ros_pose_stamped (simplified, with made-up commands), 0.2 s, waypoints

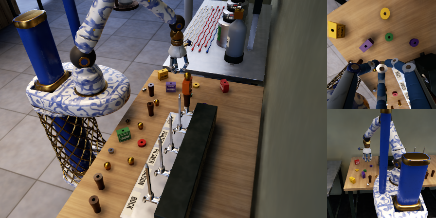R 418 263 183, 0 2 -100, 58 -81 -1, 17, tips 0 -15 146, 15 8 146, -15 8 147. Base. Camera 763 -865 941, -27 70 -66, 94 33 -4
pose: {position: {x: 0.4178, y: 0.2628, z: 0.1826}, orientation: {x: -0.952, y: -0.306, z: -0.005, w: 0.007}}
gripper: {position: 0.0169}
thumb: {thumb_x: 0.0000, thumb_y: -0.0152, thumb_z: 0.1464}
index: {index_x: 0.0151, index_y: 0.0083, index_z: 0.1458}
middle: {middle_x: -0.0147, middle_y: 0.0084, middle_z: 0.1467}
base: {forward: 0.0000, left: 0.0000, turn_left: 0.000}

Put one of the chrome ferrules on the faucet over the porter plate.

pose: {position: {x: 0.4305, y: 0.2250, z: 0.2153}, orientation: {x: -0.932, y: -0.363, z: -0.002, w: 0.002}}
gripper: {position: 0.0025}
thumb: {thumb_x: 0.0000, thumb_y: -0.0065, thumb_z: 0.1430}
index: {index_x: 0.0047, index_y: 0.0025, index_z: 0.1411}
middle: {middle_x: -0.0033, middle_y: 0.0011, middle_z: 0.1405}
base: {forward: 0.0003, left: -0.0002, turn_left: 0.000}
